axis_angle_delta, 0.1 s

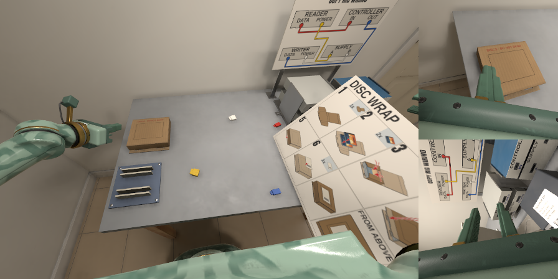R 389 -604 233, 92 19 -34, -25 -39 -89, 30. L 554 251 99, 69 -35 -63, -45 -89 1, 0. Base. Head -9 53. Camera 153 -11 509, 59 -9 -80, -15 -99 0

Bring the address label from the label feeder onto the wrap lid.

right position: -2.1 0.6 -4.2; rotation: 0.66 -0.07 -0.75 9.0
left position: 0.0 0.0 0.0
base: 0.0 0.0 0.0
